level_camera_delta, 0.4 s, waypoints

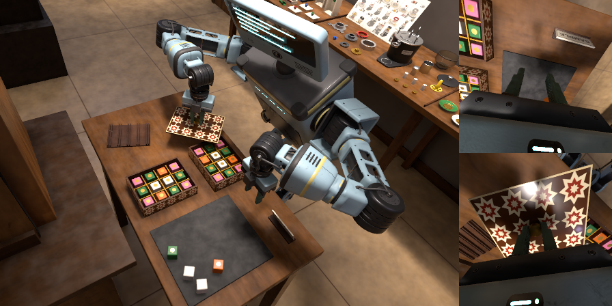R -32 865 939, -3 100 0, 98 3 -18, 23. L 165 819 579, 0 100 1, 55 1 -84, 43. Base. Camera 968, 8 74 67, 99 -11 0

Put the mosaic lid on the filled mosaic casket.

R550500430498551502477 L501500501500500500500 B500500500
